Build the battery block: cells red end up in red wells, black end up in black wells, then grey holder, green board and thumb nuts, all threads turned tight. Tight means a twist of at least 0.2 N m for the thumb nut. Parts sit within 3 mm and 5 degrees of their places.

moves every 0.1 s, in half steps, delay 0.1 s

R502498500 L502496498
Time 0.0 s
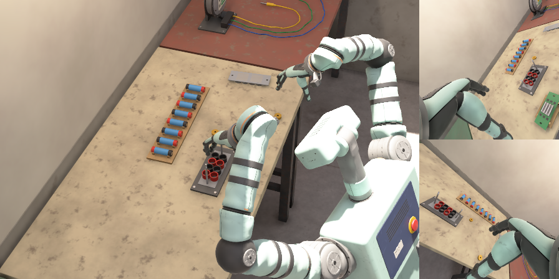C546 R547792576500600499419501558081t513490603i518589604m503590605e615782607 L496778501500600500581500442081t513510603i518411604m503410605e501781431

R504492498 L504492498
R506480496e508482496 L508482496e506484496
R508468496502500502500e514466491 L510468496502500502500e511468489
R510458494e518454491 L510456494e515454485
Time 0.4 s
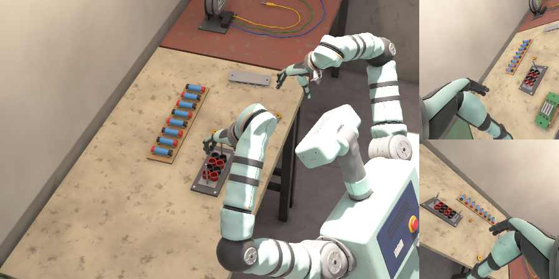C546 R547789576500600500419500558081t513490603i518589604m503590605e616781606 L496776500500600500581500442081t513510603i518411604m503410605e502780431

R508452496e515448489 L508452494e517448489
R502444498e515444485 L504444498e518442493
R500450500e511448487 L502448500e514446495
R500452502500500502500e511450489 L500452500500500502500e512450495
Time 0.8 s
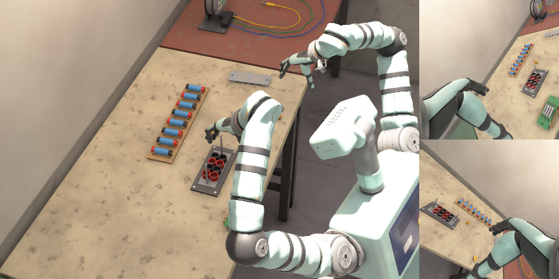C546 R548778575500600500419500558081t513490603i518589604m503590605e620769603 L498764499499600501581501442081t513510603i518411604m503410605e507768428

R500458500e512454491 L500460500e510454494
R502460498e510454492 L502460500e510454494
R502458498e510454492 L502456498e512452493
R502458500e510454492 L502458498e510454496
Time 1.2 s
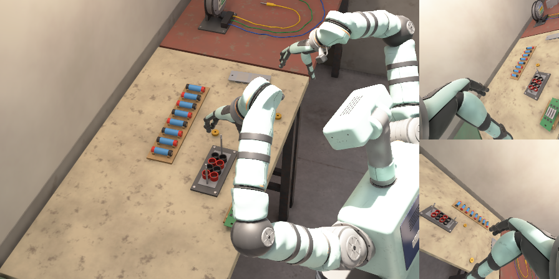C546 R548769575499600500419499558081t513490603i518589604m503590605e623758600 L498755499499600501581502442081t513510603i518411604m503410605e510757426

R502460500e508456492 L502460500e508456496
R500458500e506456492 L502458502e510454498
R500458502e506454492 L500458500e510454498
R502458502500500500500e508454492 L500460500e508454498
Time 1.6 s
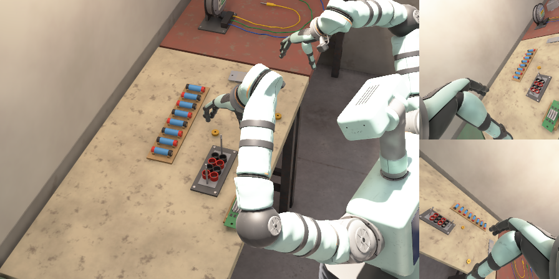C546 R548760575499600500419499558081t513490603i518589604m503590605e625747598 L498746500499600501581502442081t513510603i518411604m503410605e513746425

R502458500e508454490 L500458500500500500500e508454500
R500460500e506456492 L500460500e508456500
R500460500500500500500e504458492 L500460500e508456500
R500460500e504458492 L500460502e508456502
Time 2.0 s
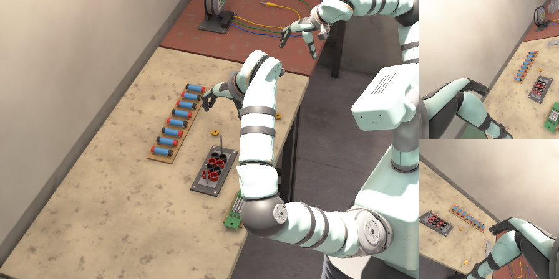C546 R548751575500600500419500558081t513490603i518589604m503590605e627737596 L497738500499600501581501442081t513510603i518411604m503410605e515736424

R500462500e504458492 L500462502500500500500e506460502
R498468502500500500500e504460494 L500466500500500498500e504462500
R498476502e504464496 L498474500e502466496
R500486500e502478500 L498486500e500480500
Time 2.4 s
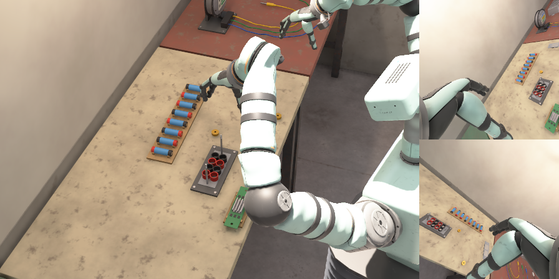C546 R547744576500600500419500558081t513490603i518589604m503590605e629728594 L497730500500600500581500442081t513510603i518411604m503410605e517727423

R500496500498500500500 L500496502
hold
R502494500500500500500
hold
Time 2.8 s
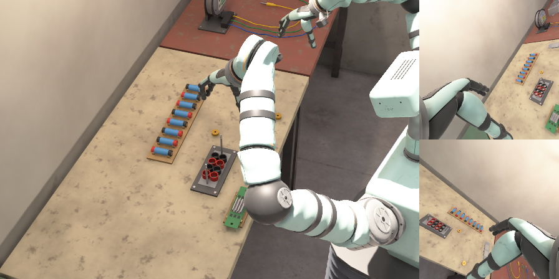C546 R547744576500600499419501558081t513490603i518589604m503590605e629725594 L496730501500600500581500442081t513510603i518411604m503410605e516724423

L506494496
B500499502
B502495508
R502496500 B505489519
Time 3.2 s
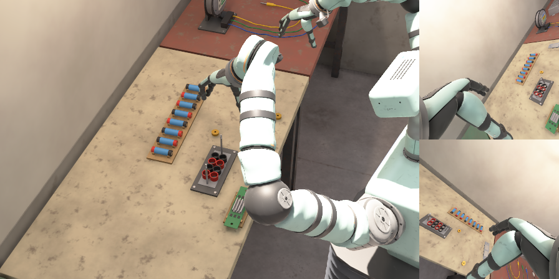C546 R547743576500600499419501558081t513490603i518589604m503590605e629725594 L496730500500600500582500442081t513510603i518411604m503410605e517724423

B507482531
B510475542
B513470551
B515465559
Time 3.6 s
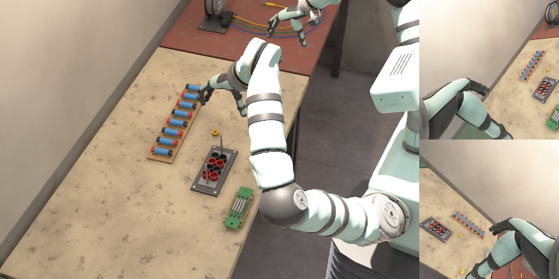C546 R538743577500600500413501549081t513490603i518589604m503590605e621725602 L496730496500600501587500451081t513510603i518411604m503410605e524724422

B516461566
B518459572
B520457576
B520456577
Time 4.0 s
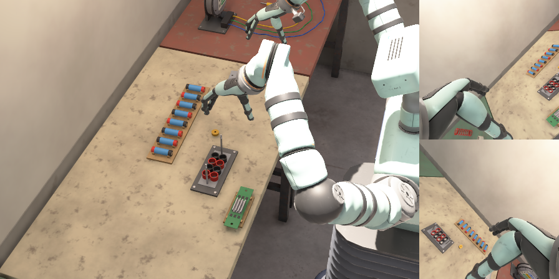C546 R524743577500600500405500530081t513490603i518589604m503590605e599725618 L499730490500600500595500470081t513510603i518411604m503410605e540724422

B520456576
B520456575
B518458571
B516462566
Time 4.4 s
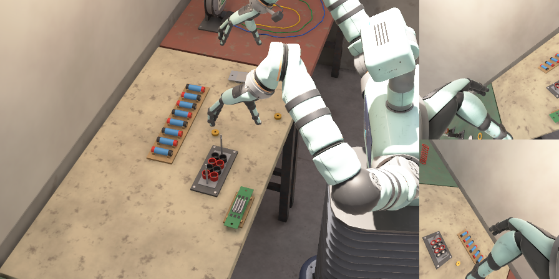C546 R506743575501600499400501507081t513490603i518589604m503590605e571725631 L503730484500600500600500493081t513510603i518411604m503410605e559724427

B515466560
B513470551
B510475541
B507482531
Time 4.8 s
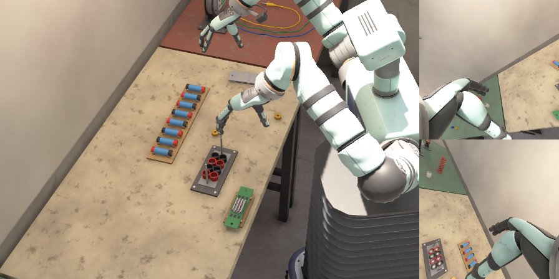C546 R495743570501600500400501490081t513490603i518589604m503590605e547725637 L507730480500600500599500510081t513510603i518411604m503410605e573724434

B505489520
B502495509
hold
hold
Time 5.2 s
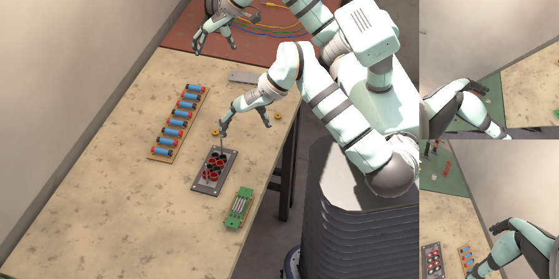C546 R491743568501600500401501485081t513490603i518589604m503590605e538725637 L508730479500600500599500515081t513510603i518411604m503410605e577724436

hold
hold
hold
hold
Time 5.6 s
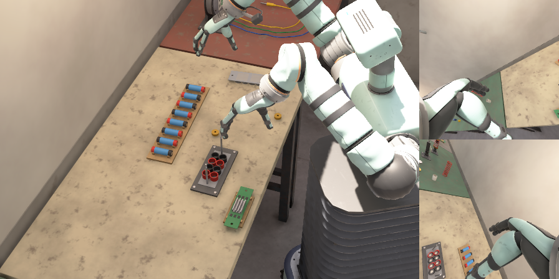C546 R492743567501600500401501485081t513490603i518589604m503590605e538725637 L508730478500600500599500515081t513510603i518411604m503410605e577724437

R504500496498498500500
R503504488494496498500
R503510478490492494500
R502516468484490491500e488512499
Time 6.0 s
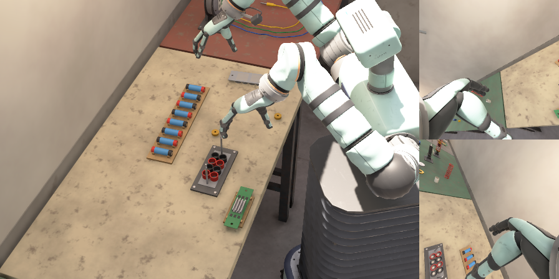C546 R492744565502600497401501483081t513490603i518589604m503590605e537726638 L508730478500600500599500515081t513510603i518411604m503410605e577724437

R504518458477488489500e488512499
R508520450471486487500e482520501
R513520441463484482500e476528501
R517518433455484476500e474534501
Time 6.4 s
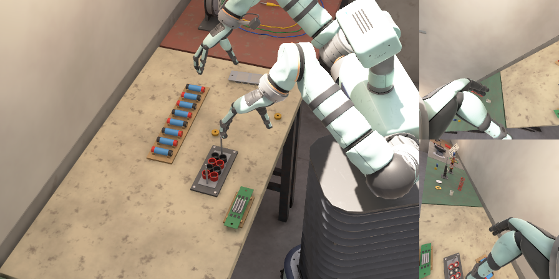C546 R493749554512597479404506473081t513490603i518589604m503590605e534729637 L508730478500600500599500515081t513510603i518411604m503410605e577724437

R520512427446486471500e472538501
R524500425440488465500e472542503
R524486427432492457500e472546505
R521470433425498450500e470556507
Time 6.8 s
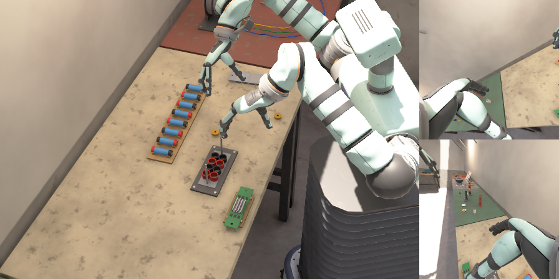C546 R498750537537576446410514459081t513490603i518589604m503590605e529736637 L508730478500600500599500515081t513510603i518411604m503410605e577724437

R509452445419506440500e470562507
R490440462415512432500e475566511
R465432486410518424500e476568509
R436432511410526416500e479572511
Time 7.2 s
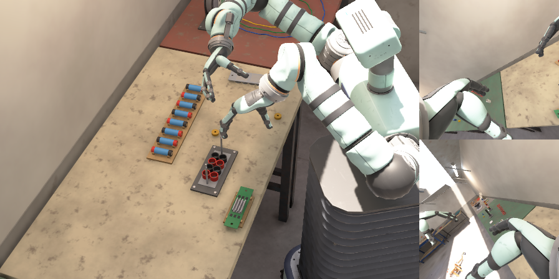C546 R498738525552510415417527452081t513490603i518589604m503590605e523748639 L508730478500600500599500515081t513510603i518411604m503410605e577724437

R406444539409532408500e483576511
R379464564407538402500
R354492583409542396500
R342524594409544390500e481586487
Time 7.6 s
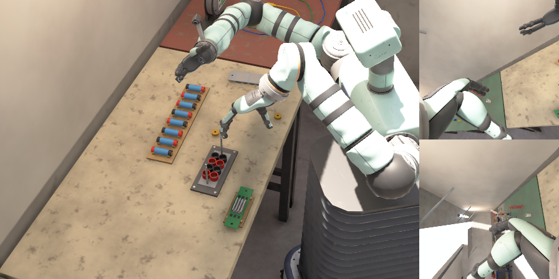C546 R473725536508430429430547446081t513490603i518589604m503590605e520763641 L508730478500600500599500515081t513510603i518411604m503410605e577724436

R344560594412544384500e479586471
R361596575422538384500e478582457
R390624549430530383500e477578443
R421648524436522381500e481574433
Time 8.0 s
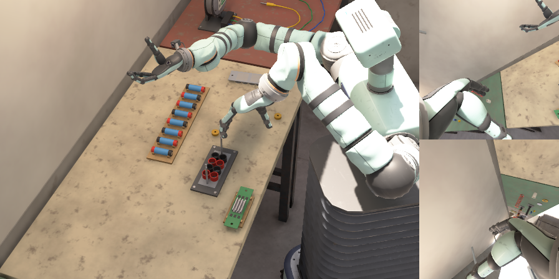C546 R439741555428432487458557429081t513490603i518589604m503590605e515780636 L508730478500600500599500515081t513510603i518411604m503410605e577724437

R452658506442516381500e486568429
R482658499446512378500e493562432
R508646508446514380500e495552438
R523618529448520386500e500540450
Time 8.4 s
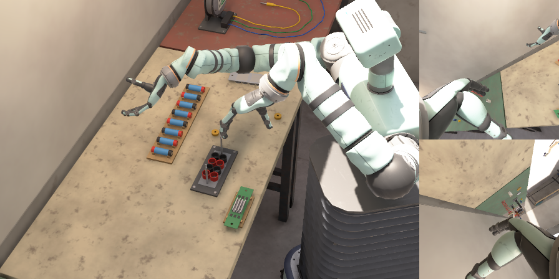C546 R429779558402515510497541409081t513490603i518589604m503590605e513795623 L508730478500600500599500515081t513510603i518411604m503410605e577724436

R527586551455526398500e500524462
R527562567464530412500e501512474
R528544577470532423500e499506484
R528532577477532433500e500500490
